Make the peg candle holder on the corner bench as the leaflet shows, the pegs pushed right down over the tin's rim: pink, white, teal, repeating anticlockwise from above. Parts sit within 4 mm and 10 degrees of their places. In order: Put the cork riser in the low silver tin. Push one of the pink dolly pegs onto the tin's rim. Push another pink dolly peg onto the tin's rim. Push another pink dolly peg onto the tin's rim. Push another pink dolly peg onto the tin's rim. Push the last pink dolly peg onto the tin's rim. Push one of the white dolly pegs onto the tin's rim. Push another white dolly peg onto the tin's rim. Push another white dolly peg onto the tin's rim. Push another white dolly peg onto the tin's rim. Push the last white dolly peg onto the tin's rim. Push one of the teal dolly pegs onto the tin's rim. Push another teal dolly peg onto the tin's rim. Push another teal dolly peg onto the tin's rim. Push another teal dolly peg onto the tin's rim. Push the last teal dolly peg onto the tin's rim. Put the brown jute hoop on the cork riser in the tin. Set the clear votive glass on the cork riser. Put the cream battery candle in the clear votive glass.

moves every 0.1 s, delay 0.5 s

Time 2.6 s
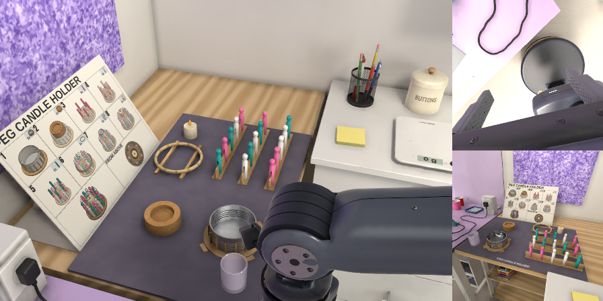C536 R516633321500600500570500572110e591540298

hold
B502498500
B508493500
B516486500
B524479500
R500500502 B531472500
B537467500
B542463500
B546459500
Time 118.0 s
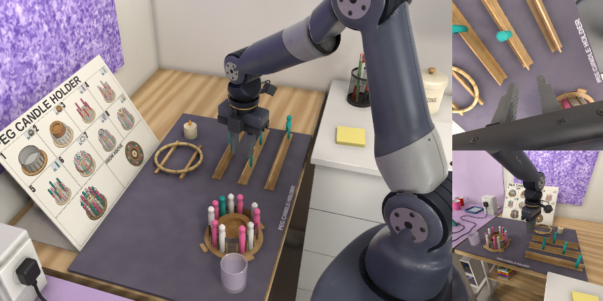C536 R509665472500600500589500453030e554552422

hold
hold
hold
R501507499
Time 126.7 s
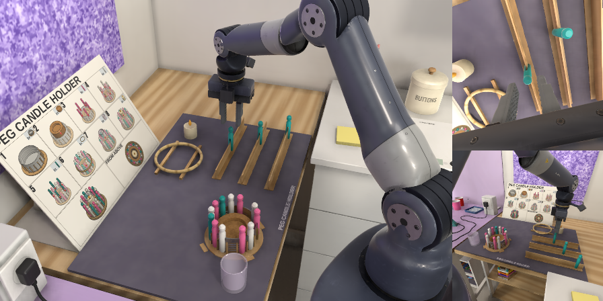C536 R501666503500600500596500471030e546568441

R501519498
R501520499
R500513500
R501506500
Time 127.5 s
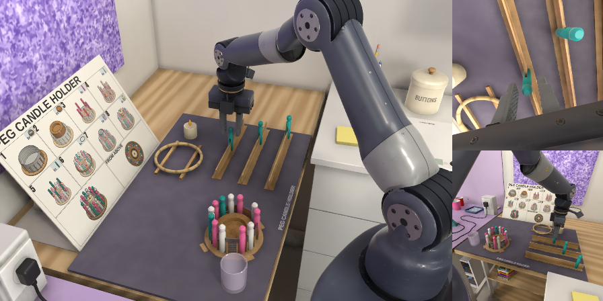C536 R501675502500600500596500471030e544571444

R501499499
hold
R501497500
R501491500
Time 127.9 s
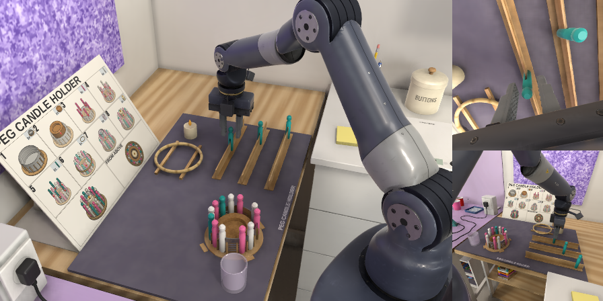C536 R501676502500600500595500470025e544571444

R501482499500499500497
R501470499500497500497
R501460499500493500506
R501457498500488500500
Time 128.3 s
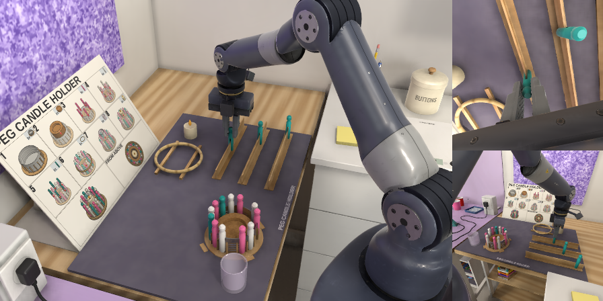C536 R501676502500600500595500470013e544571444

R501460494500484500500
R501473483500482500500
R501485471500482500500
R500493461500482500500
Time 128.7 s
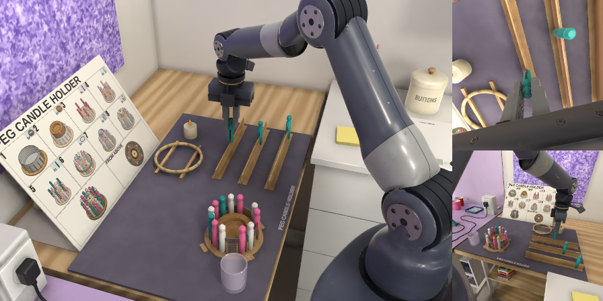C536 R501664502500600500597500475013e547567440

R500497457500481500500
R501499455500481500500
R501500455499482500500
R500500455499482500500
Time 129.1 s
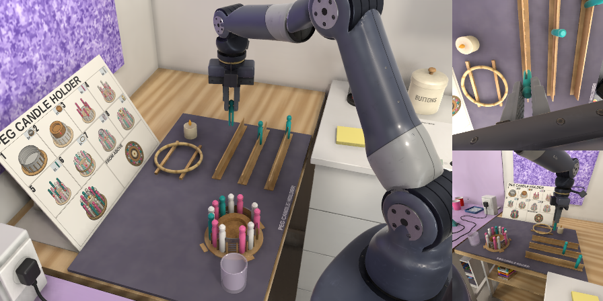C536 R501652495500600500600500501013e550559433

R500500455500481500500
R501500455500481500500
R501500456499482500500
R500499458499482500500
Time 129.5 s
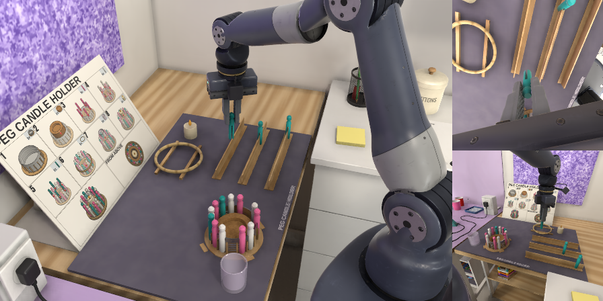C536 R501651476500600500596500528013e554552421

R500499459500482500500
R501500459500481500500
R501500459499481500500
R501500459499482500500
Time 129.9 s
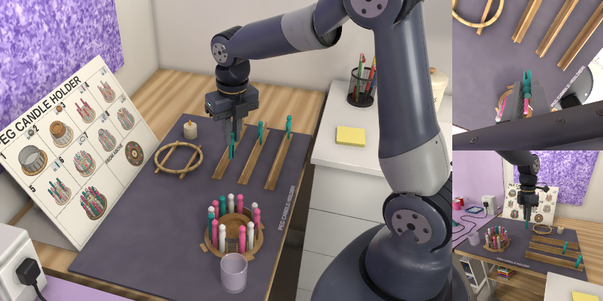C536 R501651457500600500584500554013e558547411

R500500459500482500500
R500499459500482500500
R500499460499482500500
R501501461499481500500
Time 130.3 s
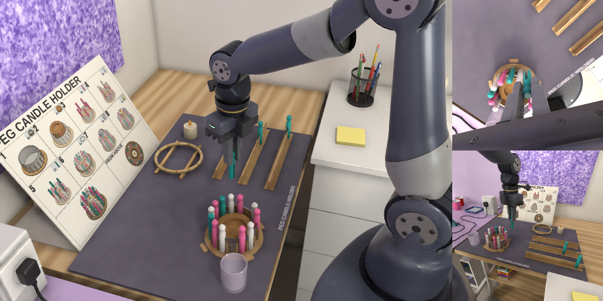C536 R501651437500600500563500578013e562544402

R501504464499481500500
R500513475500482500500
R500523487500484501500
R501523495499488500500
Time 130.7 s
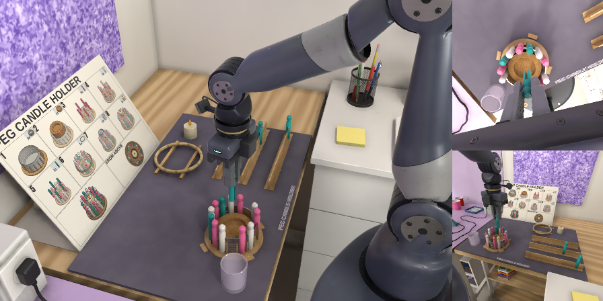C536 R501651421500600500543500590013e566542395

R500516499499492500500
R500508500500496500500
hold
hold
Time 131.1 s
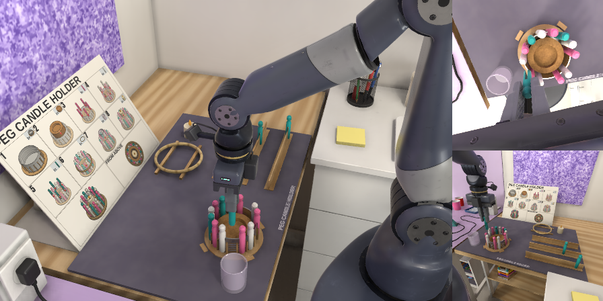C536 R501657409500600500517500599013e565542393

R501499501500500501500
hold
hold
hold
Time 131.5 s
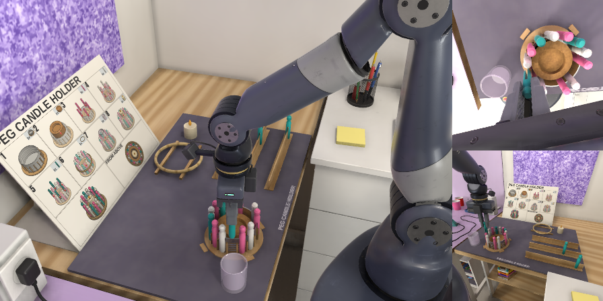C536 R501661409500600500509500600013e561543394

hold
hold
R500500501
hold
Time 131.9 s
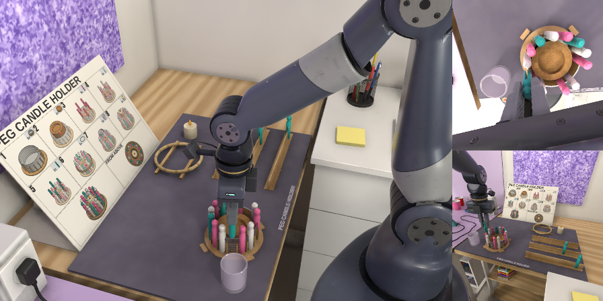C536 R502661409499600500509500600013e562543394

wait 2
R501502500500499499500
R501505500500497499500
R500507500
R501509501
R501513501
R501516500
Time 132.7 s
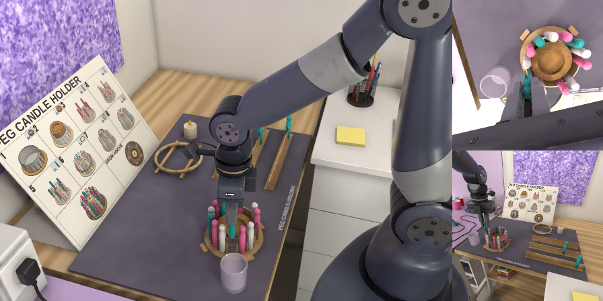C536 R501662409500600500509500600013e561543394

R501519500
R501521500
R500516500
R500509500
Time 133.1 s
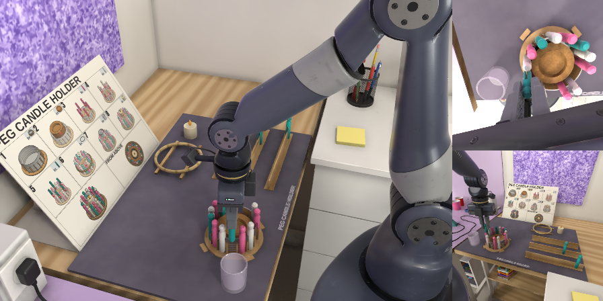C536 R501666409500600500507500600013e557544395

R501504501
hold
hold
R501503500500500500514
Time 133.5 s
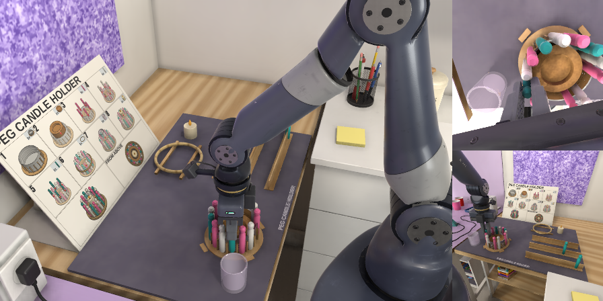C536 R501674409501600500507500600013e551547397

R501503500500500500511
hold
R501499501
R501494501
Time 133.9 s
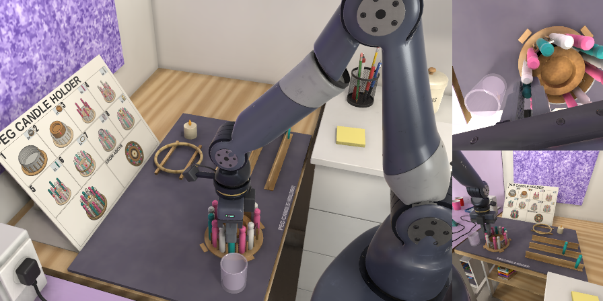C536 R501675409500600500507500600013e550547397

R501487500
R501479502500502500500
R502472505500507500500
R504475513500512500506
